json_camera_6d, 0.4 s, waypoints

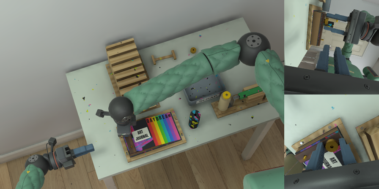R -64 134 1745, 4 40 92, -4 -91 40, 33. L -194 202 1699, 94 -31 10, -3 -41 -91, 12. Base. Camera 1708, -4 -41 -91
{"right": {"position": [-0.064, 0.134, 1.745], "rotation": [-0.998, 0.057, 0.018, -0.045, -0.914, 0.403], "gripper": 0.033}, "left": {"position": [-0.194, 0.202, 1.699], "rotation": [-0.329, -0.859, 0.393, -0.034, -0.405, -0.914], "gripper": 0.012}, "base": [0.000, 0.000, 0.000]}

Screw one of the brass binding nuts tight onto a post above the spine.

{"right": {"position": [-0.064, 0.134, 1.746], "rotation": [-0.998, 0.061, 0.016, -0.049, -0.914, 0.403], "gripper": 0.000}, "left": {"position": [-0.193, 0.202, 1.698], "rotation": [-0.329, -0.859, 0.392, -0.034, -0.405, -0.914], "gripper": 0.012}, "base": [0.000, 0.000, 0.000]}
